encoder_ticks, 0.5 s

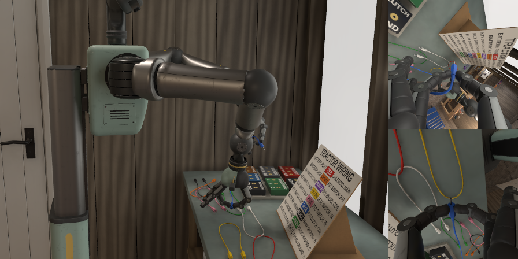R joints 89 35 -117 114 -57 -5 7, 413 -117 77, -8 16 -98, -92 36 13, 6, tips 0 -15 129, 23 92 138, 0 8 130, -23 90 139. L joints 101 46 -114 96 -33 27 -89, 597 99 253, 9 -68 -73, 47 -61 63, 4, tips 0 12 144, 23 -78 145, 0 -10 146, -23 -78 145. Torso joints 858. Base. Camera -35 -1415 606, 23 95 -19, 97 -24 1
3066,2450,717,3343,1402,1994,2126,6,0,-15,129,23,92,138,0,8,130,-23,90,139,3200,2577,747,3143,1670,2351,1037,4,0,12,144,23,-78,145,0,-10,146,-23,-78,145,858,0,0,2048

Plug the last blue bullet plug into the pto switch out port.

3091,2516,744,3356,1524,2063,1823,0,0,-10,127,23,84,142,0,1,126,-23,80,144,3169,2552,776,3073,1543,2319,1382,0,0,-15,128,23,-78,145,0,28,120,-23,-79,145,858,0,0,2048
